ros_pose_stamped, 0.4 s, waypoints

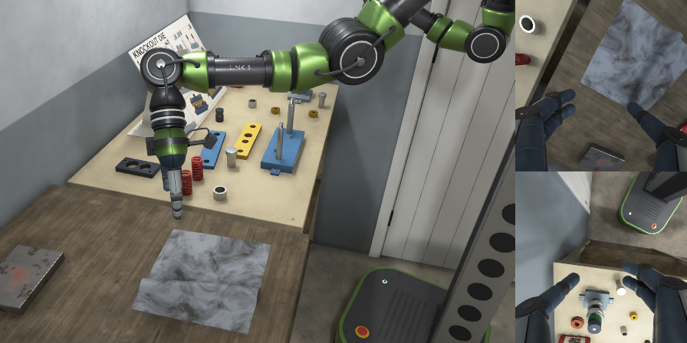R 446 -299 172, 0 0 -100, -50 87 0, 60, tips 0 -39 145, 12 38 146, -12 38 146. L 493 646 153, 0 0 -100, -70 71 0, 72, tips 0 45 145, 12 -44 147, -12 -44 147. Base. Camera 33 1156 671, 40 -73 -56, -86 -50 4
right_pose: {position: {x: 0.4464, y: -0.2994, z: 0.1724}, orientation: {x: -0.258, y: 0.966, z: 0.002, w: 0.001}}
right_gripper: {position: 0.0595}
right_thumb: {thumb_x: 0.0000, thumb_y: -0.0391, thumb_z: 0.1451}
right_index: {index_x: 0.0115, index_y: 0.0376, index_z: 0.1462}
right_middle: {middle_x: -0.0115, middle_y: 0.0376, middle_z: 0.1462}
left_pose: {position: {x: 0.4929, y: 0.6463, z: 0.1530}, orientation: {x: 0.379, y: -0.925, z: -0.002, w: 0.001}}
left_gripper: {position: 0.0716}
left_thumb: {thumb_x: 0.0000, thumb_y: 0.0450, thumb_z: 0.1453}
left_index: {index_x: 0.0115, index_y: -0.0437, index_z: 0.1466}
left_middle: {middle_x: -0.0115, middle_y: -0.0437, middle_z: 0.1466}
base: {forward: 0.0000, left: 0.0000, turn_left: 0.000}

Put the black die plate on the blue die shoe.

right_pose: {position: {x: 0.4463, y: -0.2990, z: 0.1725}, orientation: {x: -0.258, y: 0.966, z: 0.001, w: 0.001}}
right_gripper: {position: 0.0600}
right_thumb: {thumb_x: 0.0000, thumb_y: -0.0395, thumb_z: 0.1449}
right_index: {index_x: 0.0115, index_y: 0.0373, index_z: 0.1464}
right_middle: {middle_x: -0.0115, middle_y: 0.0373, middle_z: 0.1464}
left_pose: {position: {x: 0.4926, y: 0.6466, z: 0.1529}, orientation: {x: 0.379, y: -0.925, z: -0.002, w: 0.000}}
left_gripper: {position: 0.0722}
left_thumb: {thumb_x: 0.0000, thumb_y: 0.0446, thumb_z: 0.1454}
left_index: {index_x: 0.0115, index_y: -0.0441, index_z: 0.1466}
left_middle: {middle_x: -0.0115, middle_y: -0.0441, middle_z: 0.1466}
base: {forward: 0.0131, left: 0.0701, turn_left: -0.238}
